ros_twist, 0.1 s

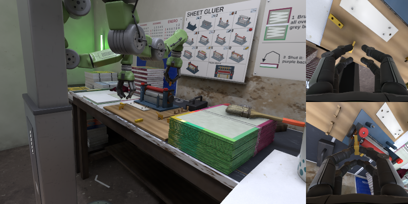R 571 28 1037, 5 19 -98, -62 77 12, 6, tips 18 -11 146, 18 11 146, -18 6 144, -18 -6 144. L 321 147 942, -3 -3 -100, 52 -86 1, 19, tips 18 18 147, 18 -18 146, -18 -18 146, -18 18 146. Base. Camera -251 -766 1185, 63 74 -25, 77 -64 5

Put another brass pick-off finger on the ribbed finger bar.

right_twist: {linear: {x: 0.130, y: 0.106, z: -0.073}, angular: {x: 0.16, y: 0.06, z: -1.75}}
right_gripper: {position: 0.000}
right_thumb: {thumb_x: 0.000, thumb_y: 0.000, thumb_z: 0.000}
right_index: {index_x: 0.000, index_y: 0.000, index_z: 0.000}
right_middle: {middle_x: 0.000, middle_y: 0.000, middle_z: 0.000}
right_ring: {ring_x: 0.000, ring_y: 0.000, ring_z: 0.000}
left_twist: {linear: {x: -0.083, y: 0.010, z: -0.069}, angular: {x: 0.04, y: -0.12, z: -0.74}}
left_gripper: {position: 0.019}
left_thumb: {thumb_x: 0.000, thumb_y: 0.000, thumb_z: 0.000}
left_index: {index_x: 0.000, index_y: 0.000, index_z: 0.000}
left_middle: {middle_x: 0.000, middle_y: 0.000, middle_z: 0.000}
left_ring: {ring_x: 0.000, ring_y: 0.000, ring_z: 0.000}
cmd_vel: {linear: {x: 0.000, y: 0.000}, angular: {z: 0.00}}
